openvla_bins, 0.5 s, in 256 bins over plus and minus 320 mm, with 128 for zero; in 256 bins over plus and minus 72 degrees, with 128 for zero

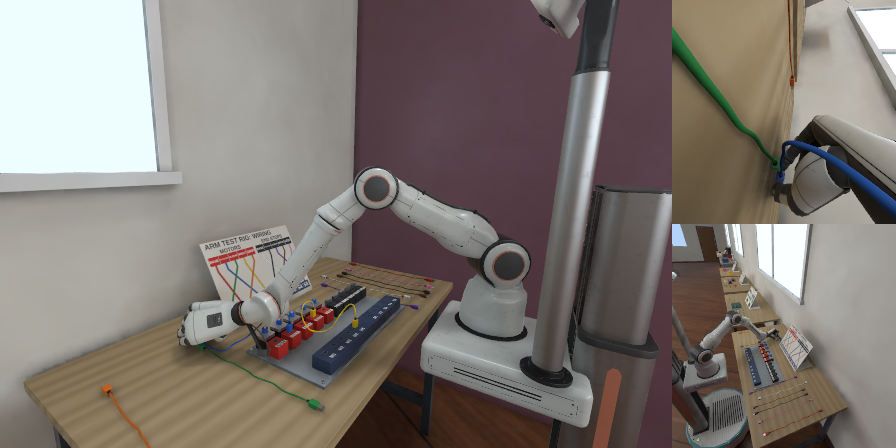R -415 341 944, -53 43 73, -82 -2 -58, 8, tips 17 46 176, 22 88 179, 9 62 105, -14 57 94, -30 55 84. Base. Camera 533, 2 -98 -19

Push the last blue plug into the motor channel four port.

128 129 128 128 128 128 3 128 130 128 128 126 128 128 128 128 128 128 128 128 128 128 128 128 128
